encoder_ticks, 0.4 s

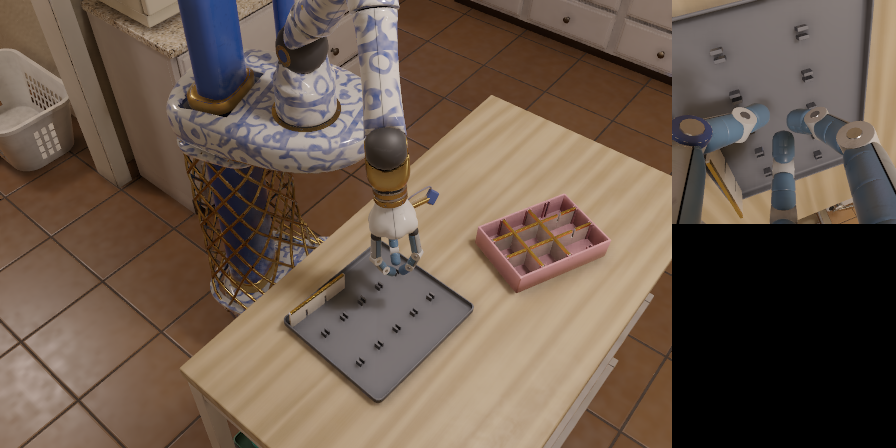R joints 24 30 -25 112 27 29 -5, 408 -341 101, 18 -16 -97, 44 -87 23, 14, tips 0 -21 147, 10 5 147, -11 6 146. Torso joints 573. Base. Camera 641 -1093 1085, -29 61 -74, 91 40 -2
2324,2384,1762,3321,2356,2380,1996,14,0,-21,147,10,5,147,-11,6,146,573,0,0,2048

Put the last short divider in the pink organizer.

2439,2402,1788,3274,2282,2463,1788,14,0,-21,147,10,6,147,-11,6,146,573,0,0,2048
